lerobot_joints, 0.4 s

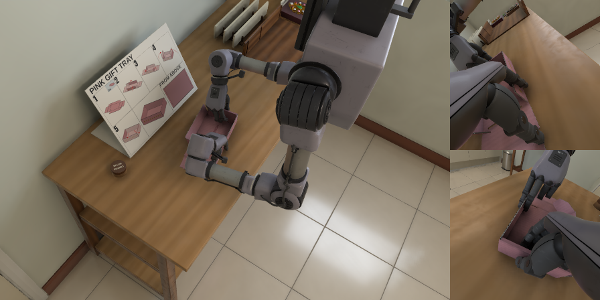R joints 4 3 80 -146 99 94, 330 -106 21, -27 -11 -96, -4 99 -10, 9, tips 17 36 123, 22 59 124, 5 61 123, -12 43 55, -28 40 52. L joints -12 2 94 -140 87 87, 278 75 16, -6 -2 -100, 1 100 -2, 87, tips 15 5 125, 25 -95 127, 5 -99 125, -11 -40 62, -27 -38 56. Torso joints 561. Base. Camera 10 874 1292, 17 -54 -82, -92 -40 7
{"right_j1.pos": 4.0, "right_j2.pos": 2.7, "right_j3.pos": 80.2, "right_j4.pos": -146.1, "right_j5.pos": 99.5, "right_j6.pos": 94.1, "right_grip.pos": 10, "right_thumb_x.pos": 16.6, "right_thumb_y.pos": 35.5, "right_thumb_z.pos": 123.1, "right_index_x.pos": 21.5, "right_index_y.pos": 58.7, "right_index_z.pos": 123.7, "right_middle_x.pos": 5.0, "right_middle_y.pos": 61.2, "right_middle_z.pos": 123.3, "right_ring_x.pos": -11.8, "right_ring_y.pos": 42.8, "right_ring_z.pos": 55.2, "right_little_x.pos": -27.6, "right_little_y.pos": 39.7, "right_little_z.pos": 52.3, "left_j1.pos": -11.8, "left_j2.pos": 1.6, "left_j3.pos": 94.1, "left_j4.pos": -140.1, "left_j5.pos": 87.2, "left_j6.pos": 87.0, "left_grip.pos": 90, "left_thumb_x.pos": 14.8, "left_thumb_y.pos": 4.7, "left_thumb_z.pos": 124.7, "left_index_x.pos": 24.9, "left_index_y.pos": -95.1, "left_index_z.pos": 127.4, "left_middle_x.pos": 5.0, "left_middle_y.pos": -99.2, "left_middle_z.pos": 125.3, "left_ring_x.pos": -11.4, "left_ring_y.pos": -40.4, "left_ring_z.pos": 61.9, "left_little_x.pos": -27.2, "left_little_y.pos": -38.3, "left_little_z.pos": 55.9, "t1.pos": 560.7, "forward.pos": 0.0, "left.pos": 0.0, "turn_left.pos": 0.0}

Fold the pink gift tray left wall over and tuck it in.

{"right_j1.pos": 3.8, "right_j2.pos": 1.3, "right_j3.pos": 81.6, "right_j4.pos": -152.6, "right_j5.pos": 100.5, "right_j6.pos": 96.1, "right_grip.pos": 0, "right_thumb_x.pos": 19.0, "right_thumb_y.pos": 64.8, "right_thumb_z.pos": 109.4, "right_index_x.pos": 20.5, "right_index_y.pos": 46.1, "right_index_z.pos": 119.2, "right_middle_x.pos": 5.0, "right_middle_y.pos": 48.8, "right_middle_z.pos": 118.3, "right_ring_x.pos": -11.8, "right_ring_y.pos": 42.6, "right_ring_z.pos": 56.8, "right_little_x.pos": -27.6, "right_little_y.pos": 39.7, "right_little_z.pos": 51.3, "left_j1.pos": -11.8, "left_j2.pos": 1.4, "left_j3.pos": 94.1, "left_j4.pos": -140.4, "left_j5.pos": 87.3, "left_j6.pos": 87.1, "left_grip.pos": 93, "left_thumb_x.pos": 14.8, "left_thumb_y.pos": 4.3, "left_thumb_z.pos": 125.4, "left_index_x.pos": 25.7, "left_index_y.pos": -99.5, "left_index_z.pos": 125.7, "left_middle_x.pos": 5.0, "left_middle_y.pos": -99.3, "left_middle_z.pos": 125.7, "left_ring_x.pos": -11.4, "left_ring_y.pos": -40.4, "left_ring_z.pos": 62.2, "left_little_x.pos": -27.2, "left_little_y.pos": -38.2, "left_little_z.pos": 56.7, "t1.pos": 559.6, "forward.pos": 0.0, "left.pos": 0.0, "turn_left.pos": 0.0}
